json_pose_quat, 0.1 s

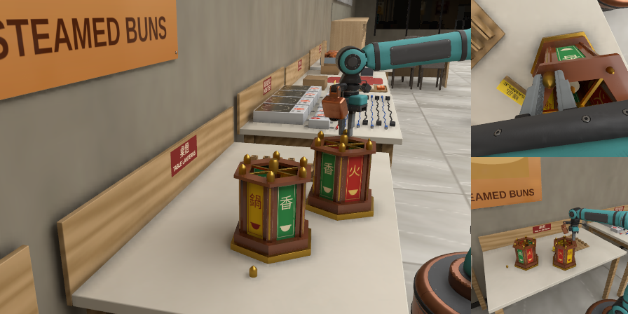R 564 126 219, 0 0 -100, -93 37 0, 18. Camera 417 1602 580, 32 -90 -29, -94 -33 0
{"arm": {"position": [0.564, 0.126, 0.219], "rotation": [0.000, 0.563, -0.826, 0.000], "gripper": 0.018}}

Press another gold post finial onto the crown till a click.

{"arm": {"position": [0.565, 0.126, 0.208], "rotation": [0.001, 0.563, -0.826, -0.001], "gripper": 0.000}}
